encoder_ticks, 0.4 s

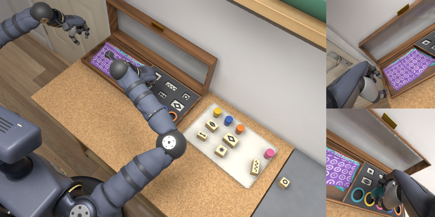R joints 109 21 -90 93 -109 94 -96, 585 -55 107, 0 -1 -100, 96 -27 0, 24, tips 15 26 124, 24 64 126, 6 66 125, -10 43 56, -22 41 51. L joints 111 55 -84 93 87 -79 36, 589 273 168, -1 -9 -100, -100 9 0, 19, tips 15 -23 124, 15 -70 126, 6 -43 74, -10 -41 66, -21 -39 60. Torso joints 461. Base. Camera 55 -492 1081, 43 27 -86, 57 -82 2
3289,2292,1022,3101,807,3112,957,24,15,26,124,24,64,126,6,66,125,-10,43,56,-22,41,51,3316,2679,1089,3104,3033,1146,2453,19,15,-23,124,15,-70,126,6,-43,74,-10,-41,66,-21,-39,60,461,0,0,2048

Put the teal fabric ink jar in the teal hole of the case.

3268,2217,1009,3070,789,3108,1006,10,17,43,120,22,55,123,6,59,122,-10,43,56,-21,41,51,3316,2679,1089,3104,3033,1146,2453,18,15,-24,124,15,-70,126,6,-43,74,-10,-41,66,-21,-39,59,461,0,0,2048
